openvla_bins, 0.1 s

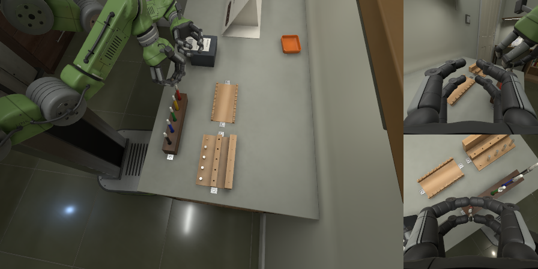R -90 -184 660, 40 61 68, -66 71 -24, 0, tips 18 -8 130, 18 5 130, -18 12 130, -18 -12 130. L -27 -317 695, 44 82 -35, -90 43 -13, 18, tips 18 17 147, 18 -17 147, -18 -17 147, -18 17 146. Base. Camera 716, -5 -37 -93

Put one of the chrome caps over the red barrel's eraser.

129 129 128 128 128 128 0 128 128 128 128 128 128 128 128 128 128 128 128 128 128 128 128 128 128 35 128 128 128 128 128 128 128 128 128 128 128 128 128 128 128
